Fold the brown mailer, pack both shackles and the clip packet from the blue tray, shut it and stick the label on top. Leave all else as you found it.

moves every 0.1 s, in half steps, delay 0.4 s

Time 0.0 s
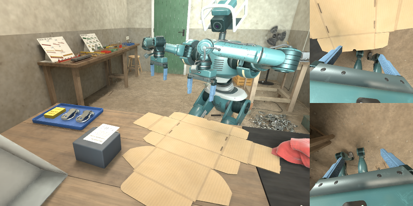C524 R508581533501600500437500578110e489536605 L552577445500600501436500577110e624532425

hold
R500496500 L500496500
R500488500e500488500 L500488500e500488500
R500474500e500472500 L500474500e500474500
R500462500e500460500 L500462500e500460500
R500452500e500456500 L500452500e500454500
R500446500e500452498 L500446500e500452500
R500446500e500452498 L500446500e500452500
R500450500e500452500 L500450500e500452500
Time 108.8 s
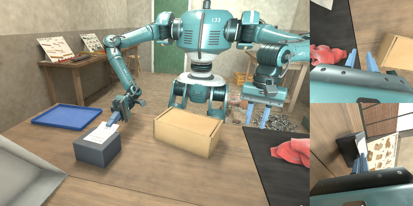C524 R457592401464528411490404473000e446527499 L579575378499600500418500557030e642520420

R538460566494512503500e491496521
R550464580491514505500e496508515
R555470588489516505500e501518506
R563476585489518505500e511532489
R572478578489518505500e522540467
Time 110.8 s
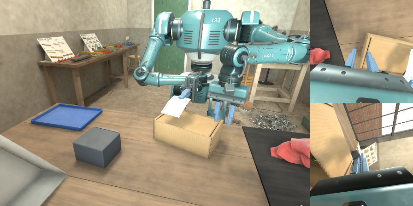C524 R531572419445511417494401491000e492569489 L555577388500600500417500555030e623522417

R507532511
R507520507
hold
R500502500
hold
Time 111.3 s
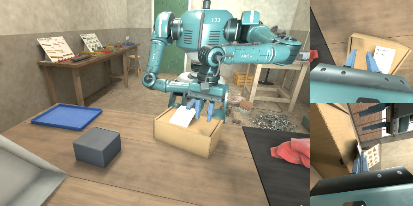C524 R535583420445511417494401491000e497575497 L542578393500600500417500555030e614522417

hold
L472504520
L442508537
L425510548
L431512543
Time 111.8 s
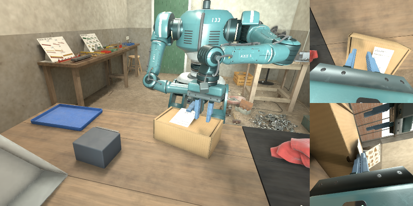C524 R536585421446511417494401491000e497575497 L542578393500600500417500555030e614522417

L446524535
L465536523
L481544512e481514508
L495542505
L500528500
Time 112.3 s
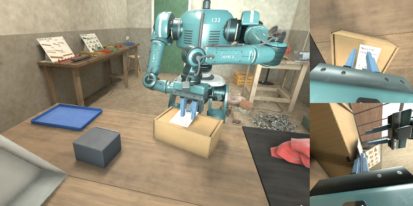C524 R535585421445511417494401491000e497575497 L528580403500600500417500555030e600525420

R500500500500500500514
R500494502
R500490502
R500492500
R502496504
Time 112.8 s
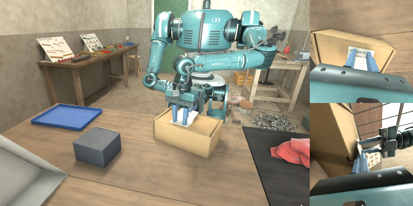C524 R535585421445511417494401491000e497575497 L524588405499600500417500555030e598527421

R512496517e512510515
R514496532502500498500e516520534
R487494542504500498500e495526557
R445494543504500498540e458518564 L500510500
R412492539506500497540e424502556 L500498500
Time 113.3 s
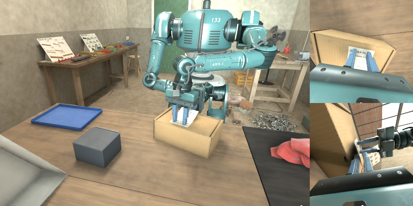C524 R536583422445510417494401491014e498576498 L524588405499600500417499555030e598527421

R397490531507500495540e407486548 L502484502
R390484524511500493540e405474544 L510476517
R389482518513500490540e406464542 L522480531
R387482516515502490534e408456542 L527498541
R387484514517502490500 L525514539
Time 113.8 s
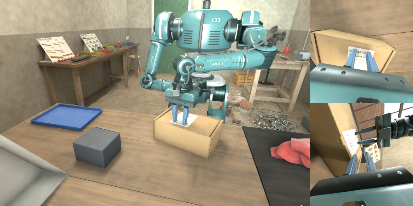C524 R525581432446516417491401487033e486578512 L524587405500600500417500555030e598527421

R387484514517502492500 L515528524
R395484513515500492500 L507532507
R435488508509500493500 L500522500
R474494503 L500512500
L500500500
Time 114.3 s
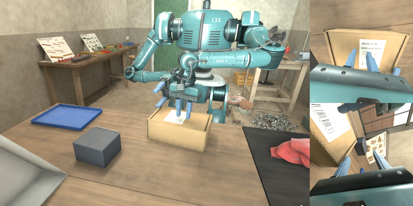C524 R496577437448531420482405474078e462567524 L530586413500600500417500555030e605528420

L502486504
L510478517
L518480530
L525496535
L524514533
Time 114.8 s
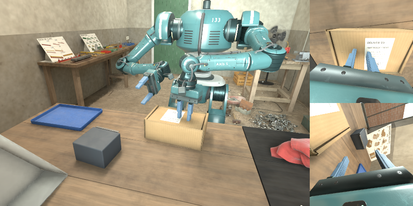C524 R485575438449538422479407469080e455561528 L530588413499600500417499555030e606529420

L515528522
L505532509
L500520502
hold
L500514500
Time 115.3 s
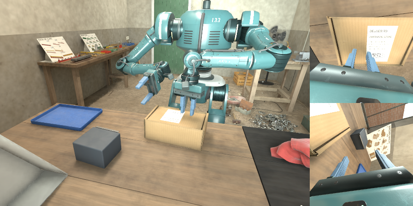C524 R485575438449537422479407469080e456561528 L535587421500600500417500555030e611530419

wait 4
R498502496
R498504496
hold
hold
hold
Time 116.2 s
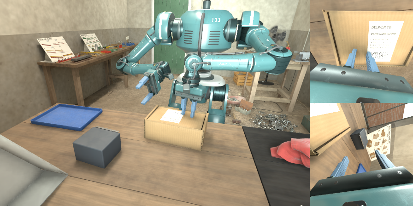C524 R485575438449537422479407469080e456561528 L535588421499600500417499555029e611531420

L502480498e500484496
L505446495502500498540e505468491
L522428479500498498540e521458487
L546438466500498500540
L566458447500500500540
L577474438500502500540
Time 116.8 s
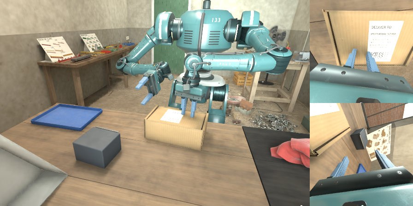C524 R485575438449538422479407469080e456561528 L535586421499600500417499555030e611528419

L583482435500500498540
L583484437
L583484435
L583484435
L582484433500500500500e558480511
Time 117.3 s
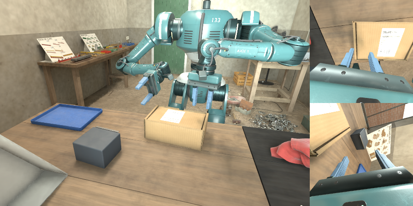C524 R485575438449537422479407469080e456561528 L550574409500600500417500555053e627522417

L577486440
L550490462
L518496486
hold
hold
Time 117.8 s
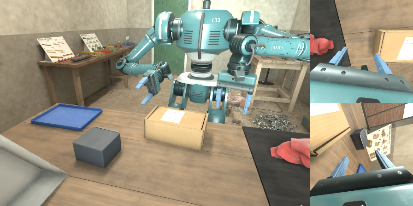C524 R485575438449537422479407469080e456561528 L571569393500600500416500555080e643518420

hold
hold
R483492510 L459508523500498500460
R466484520 L417516545500498500460
R455480528 L392518558500498500460
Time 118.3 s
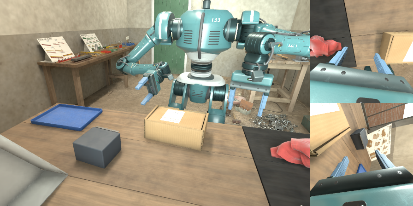C524 R485575438449538422479407469080e456561528 L576568389500600500416500555080e644518420

R455480526 L394518558500496500463
R459480525 L398518557e412508491
R463482523 L398518555500496500500e413508497
R476488515 L396516555e405506502
L396520557500496502500
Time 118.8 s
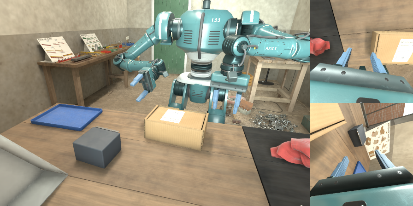C524 R477571443449538422479407469080e449553535 L557572400500600500415500553048e630521417

R498500500 L398522555
L406528552500496500500
L430544539
R500500500 L459560523
L483558508
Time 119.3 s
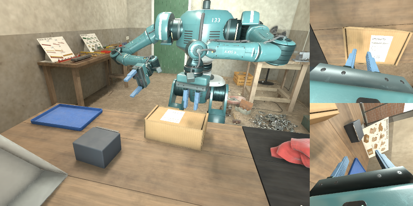C524 R472569446449538422479407469080e446547540 L530577414500600500414500550029e605524419

L494542501
L500522498
L502514500
L502500500
L502488502
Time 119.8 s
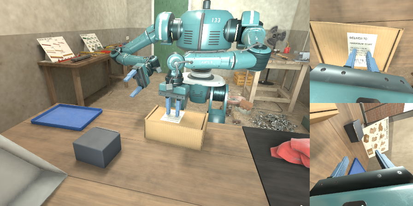C524 R472569446449537422479407469080e446547540 L519588420500600500413500549029e594529423

L508480517e509486493
L514480532
L517496540
L515514538
L511528525
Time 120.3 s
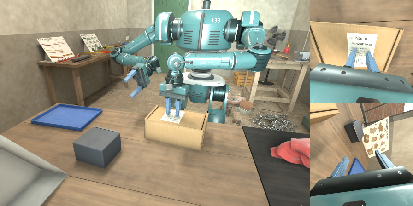C524 R472569446449538422479407469080e446547540 L520586421500600500413500549029e595528422

L503530510
L500522502
hold
hold
hold
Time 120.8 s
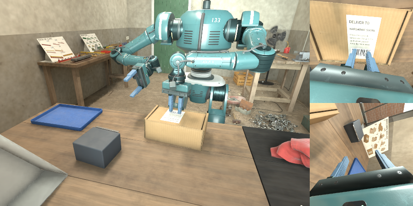C524 R472569446449537422479407469080e446547540 L523588429500600500413500549029e598530422

hold
L500482500
L506450497502500500540
L527428487500500502540
L554436477500500500540
L574456463502500500537e572476481
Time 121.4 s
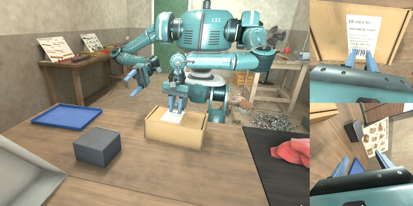C524 R472569446449538422479407469080e446547540 L523588429500600500413500549029e598530422

L585474455e585478483
L593482454
L595484454
L593482454
L593484454
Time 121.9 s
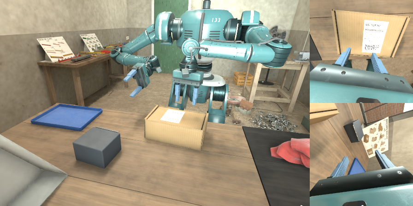C524 R472569446449537422479407469080e446547540 L537574422499600500413499549070e613523418

L595484454
L589484457
L555490473
L519496490
L500500498
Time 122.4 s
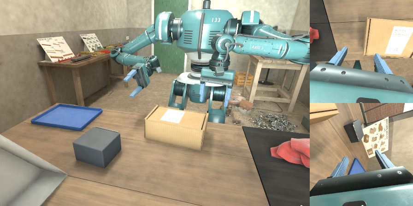C524 R472569446449537422479407469080e446547540 L562570410499600500413499549080e637521419

hold
hold
hold
hold
hold
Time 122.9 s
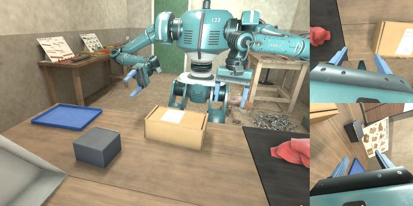C524 R472569446449538422479407469080e446547540 L569568406500600500413499549080e643520420

hold
hold
hold
hold
hold
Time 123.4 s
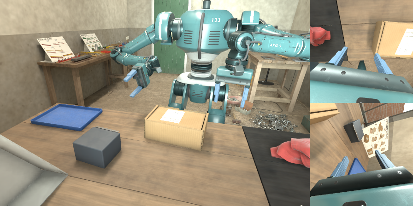C524 R472569446449538422479407469080e446547540 L569568406500600500413500549080e643520420

hold
hold
hold
hold
hold
